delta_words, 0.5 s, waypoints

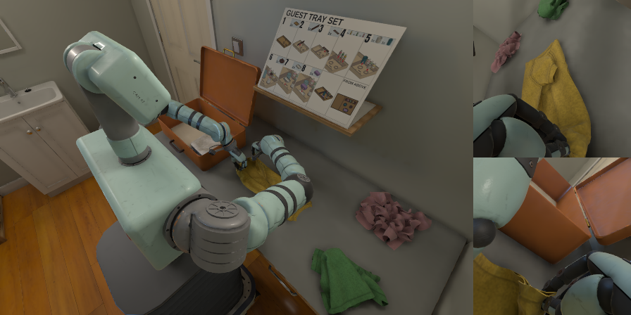R 42 761 736, -7 99 8, -36 -10 93, 0, tips 12 42 101, 19 49 106, 3 38 101. L -41 761 668, -7 100 7, -89 -9 44, 0, tips 17 -37 103, 18 -47 106, 7 -44 104. Base. Camera 836, -5 72 69, 100 7 0

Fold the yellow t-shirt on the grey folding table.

R right 30 up 31 near 33 tipaway 3 tipleft 3t506526482i497472485m501496498 L right 31 up 30 near 34 tipaway 3 ccw 1 tipleft 2t502469479i498526485m498510494 B500500500
